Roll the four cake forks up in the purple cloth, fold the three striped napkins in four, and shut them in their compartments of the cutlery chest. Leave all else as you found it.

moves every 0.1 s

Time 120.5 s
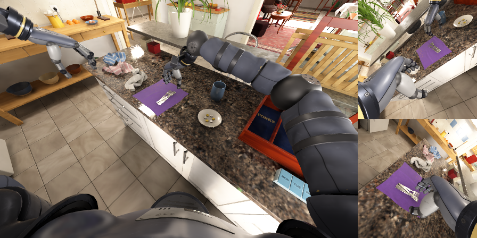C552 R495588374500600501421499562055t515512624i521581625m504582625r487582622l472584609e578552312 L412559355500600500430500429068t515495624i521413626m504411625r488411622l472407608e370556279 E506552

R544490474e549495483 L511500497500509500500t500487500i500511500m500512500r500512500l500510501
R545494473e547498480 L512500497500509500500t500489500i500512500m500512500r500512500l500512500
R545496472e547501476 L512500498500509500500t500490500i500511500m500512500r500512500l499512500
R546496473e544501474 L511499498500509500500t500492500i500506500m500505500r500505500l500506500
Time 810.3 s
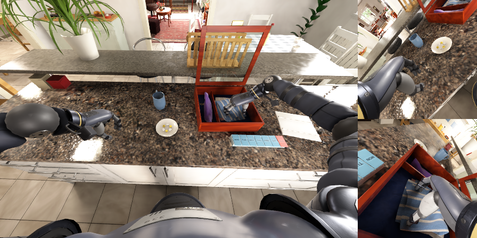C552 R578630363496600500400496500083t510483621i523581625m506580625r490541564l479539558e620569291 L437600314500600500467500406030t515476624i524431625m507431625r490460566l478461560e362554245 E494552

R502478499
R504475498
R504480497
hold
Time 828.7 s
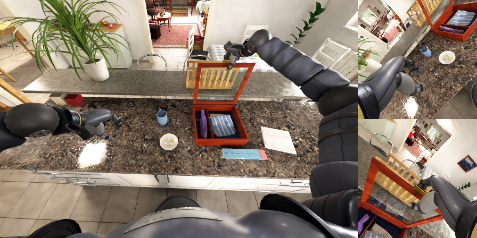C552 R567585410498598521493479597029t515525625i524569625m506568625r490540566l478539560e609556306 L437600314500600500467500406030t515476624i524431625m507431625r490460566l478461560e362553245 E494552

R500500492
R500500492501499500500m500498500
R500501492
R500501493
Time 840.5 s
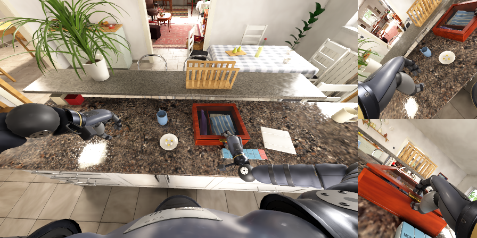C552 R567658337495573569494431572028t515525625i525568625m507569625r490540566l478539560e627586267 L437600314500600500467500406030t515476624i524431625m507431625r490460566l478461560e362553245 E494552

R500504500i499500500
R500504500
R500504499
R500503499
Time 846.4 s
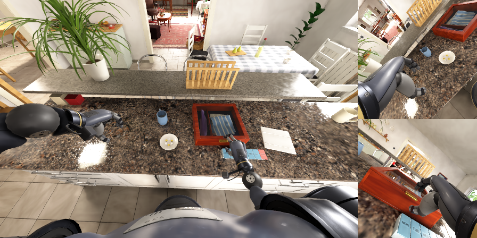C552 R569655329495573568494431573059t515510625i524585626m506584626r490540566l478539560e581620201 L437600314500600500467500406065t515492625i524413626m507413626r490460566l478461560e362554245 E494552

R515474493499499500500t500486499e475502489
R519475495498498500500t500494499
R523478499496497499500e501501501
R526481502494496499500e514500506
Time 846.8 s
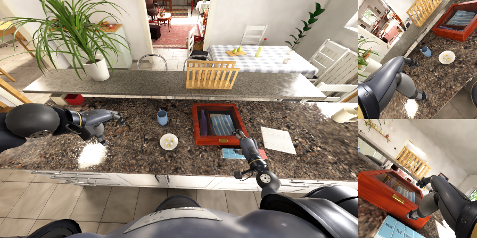C552 R577644327494575566492434575084t515497624i524596626m506597626r490540566l478539560e575620199 L437600314500600500467500406085t515503624i524403625m507403625r490460566l478461560e362553245 E494552

R528482503493496499500
R528483503494496498500
R528482503494496498500
R527482503494496498500
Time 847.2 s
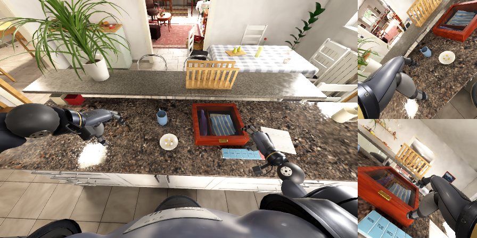C552 R589637327491581557486442580085t515497624i524596626m506597626r490540566l478539560e585619203 L437600314500600500467500406085t515503624i524403625m507403625r490460566l478461560e362553245 E494552

R527483503494497499500
R527483503493497499500
R527482504493496498500
R527483504494496498500
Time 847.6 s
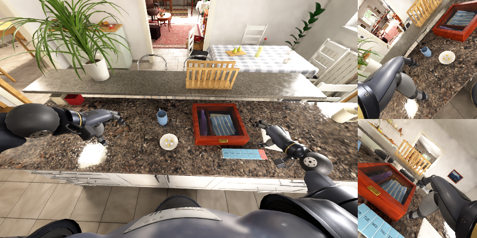C552 R600630328490587548480451585085t515497624i524596626m506597626r490540566l478539560e599614209 L437600314500600500467500406085t515503624i524403625m507403625r490460566l478461560e362553245 E494552

R527483503494496499500
R527483503493496499500
R527483503493496498500
R527483503494496498500
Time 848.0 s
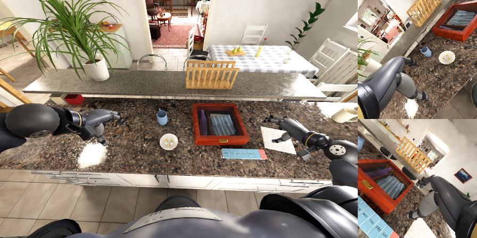C552 R612622329490592539474460588085t515497624i524596626m506597626r490540566l478539560e611607215 L437600314500600500467500406085t515503624i524403625m507403625r490460566l478461560e362553245 E494552

R527483503494496498500
R527483503494496498500
R523485503494497499500
R517489502496498499500
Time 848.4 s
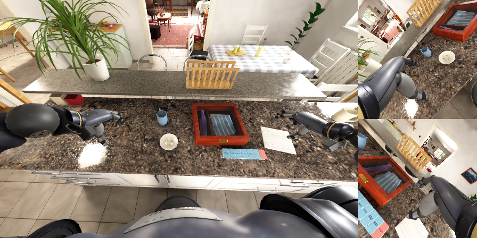C552 R623616330489595530468468589085t515497624i524596626m506597626r490540566l478539560e620599221 L437600314500600500467500406085t515503624i524403625m507403625r490460566l478461560e362553245 E494552

R509494501498498499500
R504497500
hold
hold
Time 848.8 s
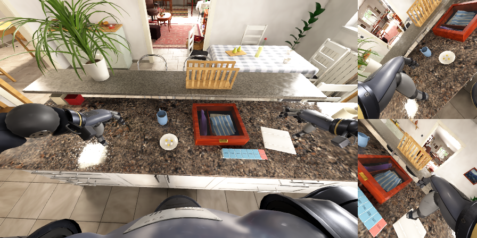C552 R626614330490595528466470589085t515497624i524596626m506597626r490540566l478539560e622597223 L437600314500600500467500406085t515503624i524403625m507403625r490460566l478461560e362553245 E494552

hold
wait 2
R499501500
hold
hold
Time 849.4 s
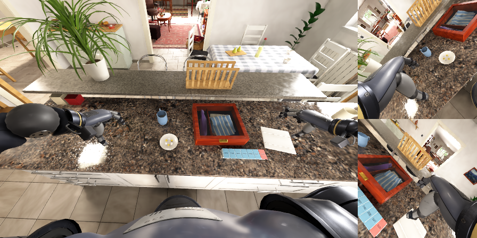C552 R626614330490595528466470589085t515497624i524596626m506597626r490540566l478539560e622597223 L437600314500600500467500406085t515503624i524403625m507403625r490460566l478461560e362553245 E494552

hold
hold
hold
hold
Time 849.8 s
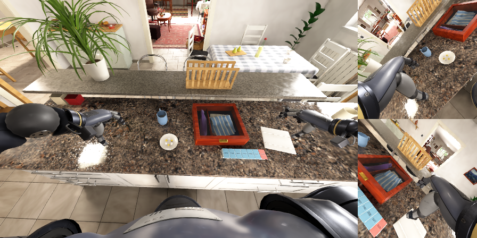C552 R626614330490595528466470589085t515497624i524596626m506597626r490540566l478539560e622597223 L437600314500600500467500406085t515503624i524403625m507403625r490460566l478461560e362553245 E494552

hold
hold
hold
hold
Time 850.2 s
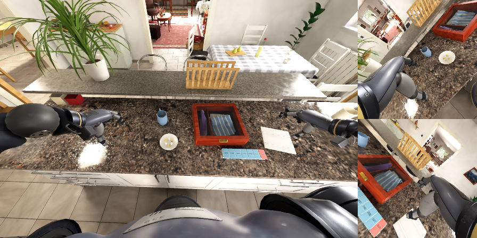C552 R626614330490595528466470589085t515497624i524596626m506597626r490540566l478539560e622597223 L437600314500600500467500406085t515503624i524403625m507403625r490460566l478461560e362553245 E494552

done
